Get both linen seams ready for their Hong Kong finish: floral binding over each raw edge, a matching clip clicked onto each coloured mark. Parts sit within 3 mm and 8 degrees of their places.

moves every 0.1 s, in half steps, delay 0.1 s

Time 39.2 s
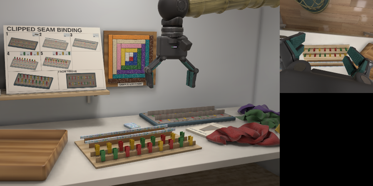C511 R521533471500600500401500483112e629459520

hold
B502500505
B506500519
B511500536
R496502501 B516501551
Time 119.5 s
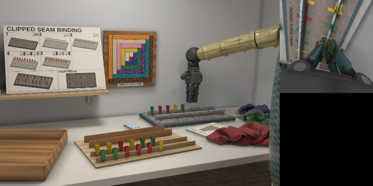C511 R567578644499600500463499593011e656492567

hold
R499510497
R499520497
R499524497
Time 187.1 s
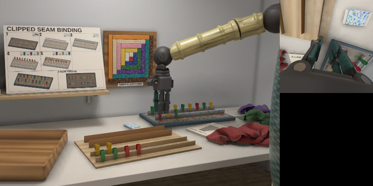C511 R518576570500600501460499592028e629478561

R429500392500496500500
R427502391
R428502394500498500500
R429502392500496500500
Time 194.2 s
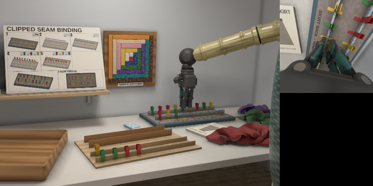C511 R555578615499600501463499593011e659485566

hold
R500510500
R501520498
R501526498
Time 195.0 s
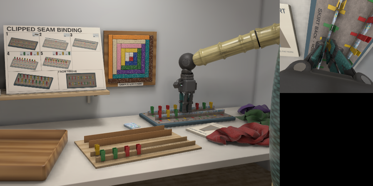C511 R555584615500600501463499593011e658488566

R501518498
R500518500
R500516500500502500500
R501520498
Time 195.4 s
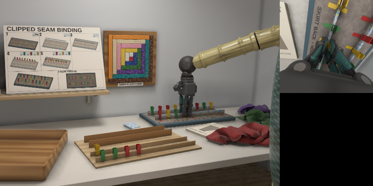C511 R555587615499600501463499593011e658489567

R500524500
hold
hold
R498516499
R498508499
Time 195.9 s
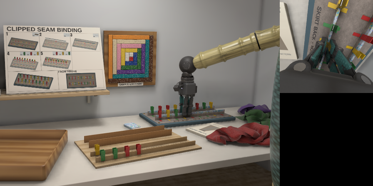C511 R555588615499600501463499593011e658490567

R498502499
R498500499501500498517
R498498499
hold
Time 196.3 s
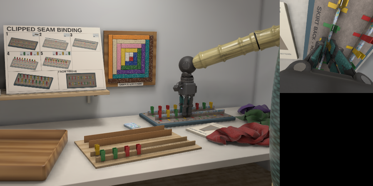C511 R555588615500600501463499593027e657489567

hold
R500496500
R500488500
R500476500
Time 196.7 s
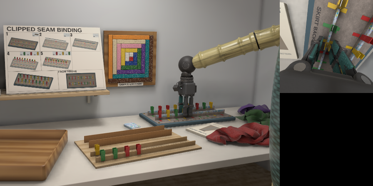C511 R555587615500600501463499593028e657489567

R501464498
R497458495
R489458477
R477466454
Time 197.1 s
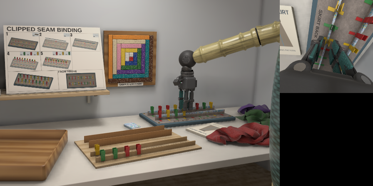C511 R555579614500600501464499593028e658486566

R462478424500498500500
R451486401
R447496389498498499500
R445500387498498499500
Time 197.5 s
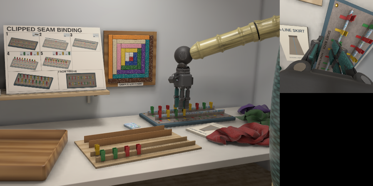C511 R545575594500600501462499593028e655479564

R443502386500496500500
R442502383
R442502383497496501500
R444502384497496501500
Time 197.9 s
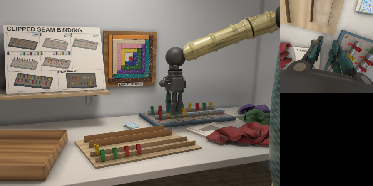C511 R534576572500600502461498592028e647476563

R445502387498496499500
R443500386
R441500385500496500500
R444502384
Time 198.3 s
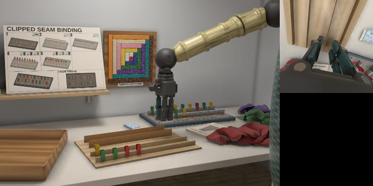C511 R522576547500600501458499591028e634473560

R444502384499496502500
R444502384
R443502386498498499500
R447504389498498499500
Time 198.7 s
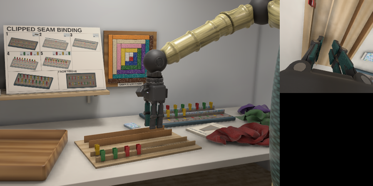C511 R508577519500600501456499590028e612470553

R453512402
R462518420499498502500
R475524449
R487526475
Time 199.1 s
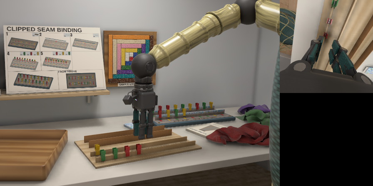C511 R500580502500600501455499589028e600471548

R496516492
R499506497
hold
hold
hold
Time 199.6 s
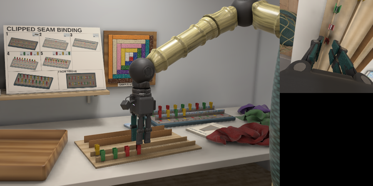C511 R499583500499600501455499589028e597473547

hold
R502498501
hold
R502500501
hold
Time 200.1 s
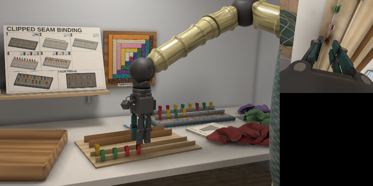C511 R499583501499600501455499589028e597473547

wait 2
R501508498
R501518496
R501528498
R500532500
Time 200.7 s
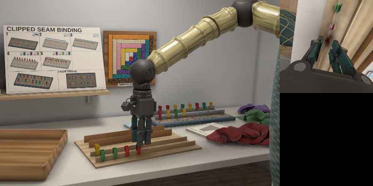C511 R500585500499600501455499589028e597474547

R500532500
R500528500
R500522500
R500512500500500500472
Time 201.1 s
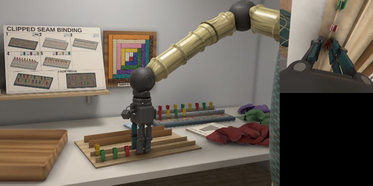C511 R500592500499600501455499589028e595478547

R500504500
hold
hold
hold
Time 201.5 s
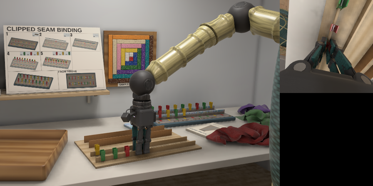C511 R500593500499600500455499589011e595479547

R500490500
R500476500
R500460500
R503448503
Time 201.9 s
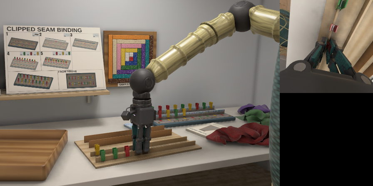C511 R500591500499600501455499589011e595477547

R513440523
R526440549
R545456580498502499500
R560476605
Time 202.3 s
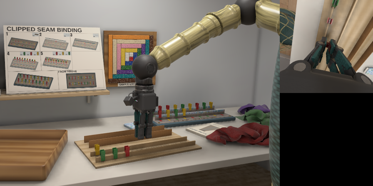C511 R504578508499600501455499589011e607470551

R564490617500502500500
R564496617501504498500
R563498614
R564498617501502498500
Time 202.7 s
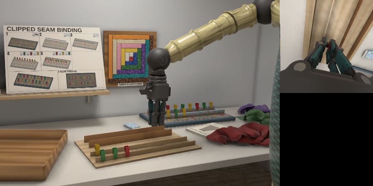C511 R516575529499600500457500590011e623470557

R564498617502504501500
R564498617502504501500
R565498615
R563498614501502498500
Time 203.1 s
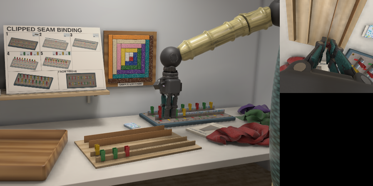C511 R530575555499600500459499591011e641472561

R562498616501504498500
R562498616502504501500
R564498617502504501500
R565498615
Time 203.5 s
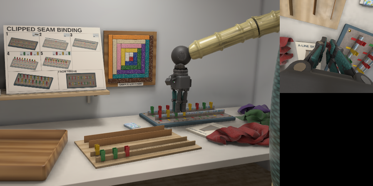C511 R545574583499600500461499592011e658476564

R565498615503502499500
R561500613503502499500
R556504603
R547510586
